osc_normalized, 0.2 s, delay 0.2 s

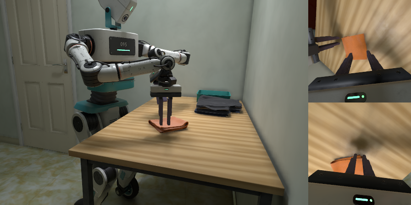R 523 -128 836, 1 0 -100, -73 -68 -1, 22. L 412 8 895, 35 -21 -91, -79 46 -41, 56. Base. Camera 997 -857 1120, -58 79 -22, 80 59 2

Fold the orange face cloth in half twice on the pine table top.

[-0.007, -0.001, 0.000, 0.000, -0.001, 0.006, 0.61, 0.000, 0.000, 0.000, 0.000, 0.000, 0.000, 0.12, 0.000, 0.000, 0.000]
